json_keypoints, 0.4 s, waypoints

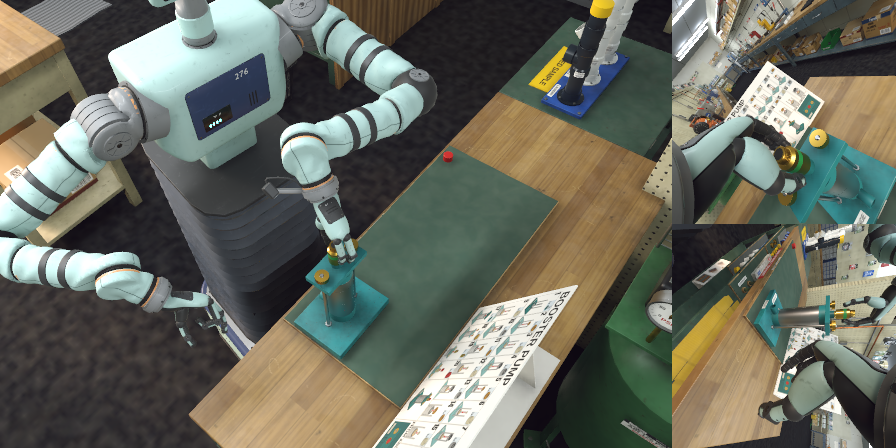R 397 -308 163, 55 -15 -82, 27 96 0, 32, tips 13 8 105, 13 70 106, 5 37 62. L 467 -45 265, -1 0 -100, -100 10 1, 36, tips 12 -15 104, 17 -64 106, 4 -64 105. Base. Camera 949 -385 1144, -48 35 -80, 64 76 -5
{"right": {"points": [330.8, -290.2, 261.7, 390.3, -333.4, 163.3, 404.3, -283.0, 163.6], "thumb": [12.9, 8.5, 104.6], "index": [13.0, 70.0, 105.5], "middle": [5.2, 36.7, 62.2]}, "left": {"points": [467.5, -44.9, 384.9, 439.1, -42.2, 265.1, 494.6, -47.7, 264.8], "thumb": [12.4, -15.2, 104.4], "index": [17.3, -63.6, 105.7], "middle": [3.7, -63.6, 105.4]}, "base": [0.0, 0.0, 0.000]}

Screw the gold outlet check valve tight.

{"right": {"points": [330.7, -290.2, 261.6, 390.4, -333.8, 163.5, 404.5, -282.9, 163.7], "thumb": [12.7, 8.6, 104.6], "index": [13.0, 70.2, 105.5], "middle": [5.2, 36.7, 61.9]}, "left": {"points": [467.3, -46.7, 386.2, 441.4, -57.9, 266.2, 492.3, -34.5, 266.1], "thumb": [12.7, -14.7, 104.4], "index": [17.3, -63.7, 105.7], "middle": [3.7, -63.7, 105.4]}, "base": [0.0, 0.2, 0.000]}
